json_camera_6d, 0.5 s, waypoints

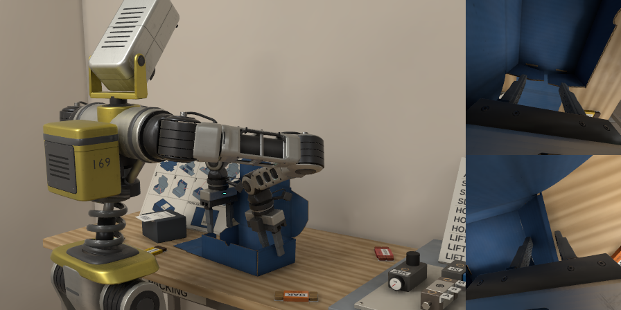R 114 268 1751, 25 93 27, 66 4 -75, 45. L -40 220 1915, 4 98 18, -75 14 -64, 66. Base. Camera 617, -2 -99 -17
{"right": {"position": [0.114, 0.268, 1.751], "rotation": [0.713, -0.362, 0.601, 0.656, 0.043, -0.753], "gripper": 0.045}, "left": {"position": [-0.040, 0.220, 1.915], "rotation": [0.658, 0.110, -0.745, -0.753, 0.142, -0.643], "gripper": 0.066}, "base": [0.000, 0.000, 0.000]}

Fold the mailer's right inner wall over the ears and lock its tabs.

{"right": {"position": [0.124, 0.286, 1.756], "rotation": [0.551, -0.671, 0.495, 0.649, -0.028, -0.760], "gripper": 0.045}, "left": {"position": [-0.042, 0.227, 1.915], "rotation": [0.659, 0.113, -0.744, -0.752, 0.133, -0.646], "gripper": 0.066}, "base": [0.000, 0.000, 0.000]}
